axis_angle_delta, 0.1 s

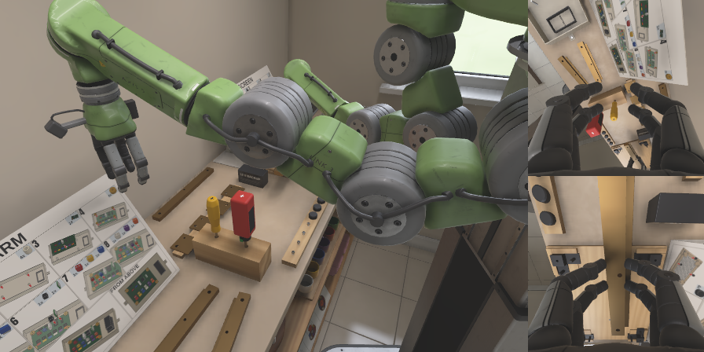R 291 -507 114, 1 0 -100, 92 -38 0, 22, tips 18 -20 146, 18 19 145, -18 19 145, -18 -19 146. L 634 -18 336, 0 0 -100, 66 -75 0, 39, tips 18 27 147, 18 -27 147, -18 -27 147, -18 27 147. Base. Camera 353 486 676, 4 -83 -56, -100 -3 -3

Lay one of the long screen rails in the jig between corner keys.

right position: -4.8 -2.6 -0.4; rotation: -0.29 0.85 -0.44 0.6; gripper: 0.8; thumb: 0.0 1.4 -0.5; index: 0.0 -2.1 -0.9; middle: 0.0 -2.2 -0.9; ring: 0.0 2.3 -0.9
left position: 0.0 0.0 0.0; gripper: 3.9; index: 0.0 0.0 0.0; middle: 0.0 0.0 0.0; ring: 0.0 0.0 0.0
base: 0.0 0.0 0.0
